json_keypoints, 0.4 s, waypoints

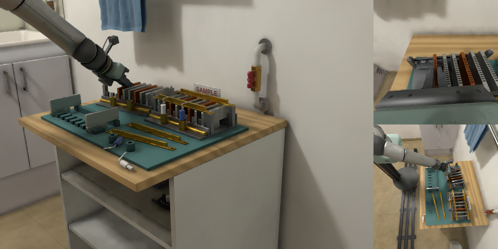R 669 -239 73, 75 14 -64, 18 -98 0, 8. Base. Camera -59 -1367 400, 62 71 -34, 75 -66 -2
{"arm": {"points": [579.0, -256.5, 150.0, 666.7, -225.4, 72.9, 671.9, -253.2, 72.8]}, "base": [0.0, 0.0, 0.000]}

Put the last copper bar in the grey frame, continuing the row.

{"arm": {"points": [578.3, -255.8, 149.0, 664.9, -218.0, 72.0, 672.5, -260.6, 71.8]}, "base": [0.0, -0.2, 0.000]}
